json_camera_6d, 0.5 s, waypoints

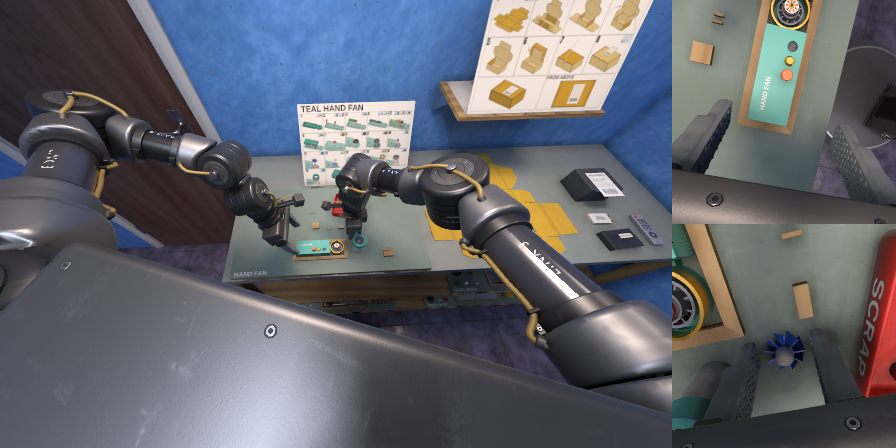R 52 24 793, 0 52 85, -6 -85 52, 41. L -120 39 657, 34 47 82, 6 85 -52, 80. Base. Head 15 59. Camera 721, 0 -52 -86
{"right": {"position": [0.052, 0.024, 0.793], "rotation": [-0.998, 0.049, -0.029, -0.057, -0.854, 0.518], "gripper": 0.041}, "left": {"position": [-0.120, 0.039, 0.657], "rotation": [0.938, -0.225, -0.265, 0.059, 0.855, -0.515], "gripper": 0.080}, "base": [0.000, 0.000, 0.000], "head": [0.270, 1.028]}

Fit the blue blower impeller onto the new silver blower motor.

{"right": {"position": [0.053, 0.025, 0.794], "rotation": [-0.998, 0.048, -0.029, -0.056, -0.855, 0.516], "gripper": 0.026}, "left": {"position": [-0.119, 0.039, 0.657], "rotation": [0.938, -0.225, -0.264, 0.059, 0.855, -0.515], "gripper": 0.080}, "base": [0.000, 0.000, 0.000], "head": [0.270, 1.028]}
